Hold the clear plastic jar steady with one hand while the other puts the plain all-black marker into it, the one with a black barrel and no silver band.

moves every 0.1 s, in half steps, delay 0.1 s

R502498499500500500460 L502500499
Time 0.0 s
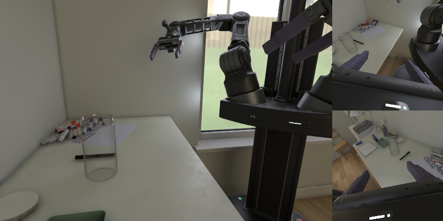C514 R498498485477556420406509533110e597452532 L568497373453558566587517547110e659432382

R492500497502502499460
R479504492504506498460
R460508485508512499500
R439512476512520497460
R421518469515526495460 L495506498499498498500
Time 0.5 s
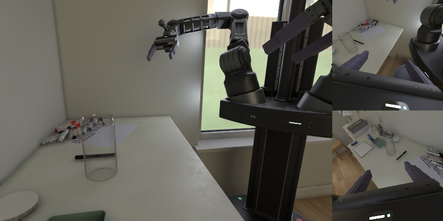C514 R489499482471561426410509542089e592447529 L568497373453558566587517547110e660432382

R409522461518530496460e447456464 L484516494498496495500
R405528459517530499460 L470530487496490491500
R406532456516530502500 L458546484494484487500
R412536454515532504500 L445560480493480484500
R415540450513532505500 L435570476492476482500
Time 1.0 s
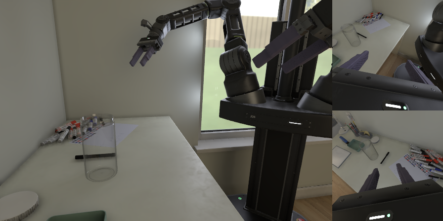C514 R464508470454571446425501566044e576435516 L558508370452566559582510556110e653434379

R420546448511530506500 L430574474490472482500
R426550445510528509500 L426574476489470485500
R434554444507526510500 L423570479488470488500
R441558441505526511500 L421568480487470490500
R449562439506526513500 L418564483489468494500
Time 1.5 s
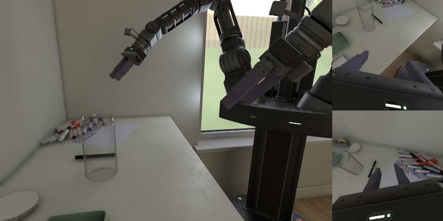C514 R445521456440572464442492581040e559430502 L539526364450576541568505573110e641438376

R459568437502524514500 L416560489490468498500
R473572438500522515500 L412558495490468502500
R485576437498520514500 L410554500492468506500
R498578440494520516500e427534429 L409548507493468510500
R508578440492518517500 L408542514495470513500
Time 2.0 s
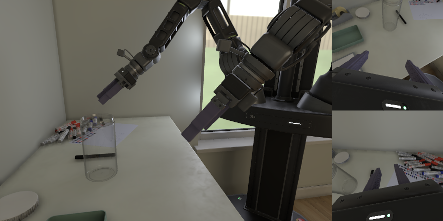C514 R437541438426564478461486591040e539433481 L515543362441579520544511589110e624445377

R522580445491514515500 L408538523499470518500
R533578446489512516500 L407532532503470521500
R544576452487512515500 L409526542504474524500
R554574459486512513500 L413522551508476527500
R559566465486510513500 L422516556511478530500
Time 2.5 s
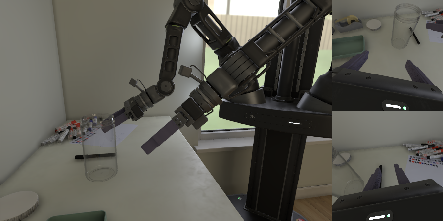C514 R445564424416551483475491596040e522447461 L489553370426567503518514597110e609456377

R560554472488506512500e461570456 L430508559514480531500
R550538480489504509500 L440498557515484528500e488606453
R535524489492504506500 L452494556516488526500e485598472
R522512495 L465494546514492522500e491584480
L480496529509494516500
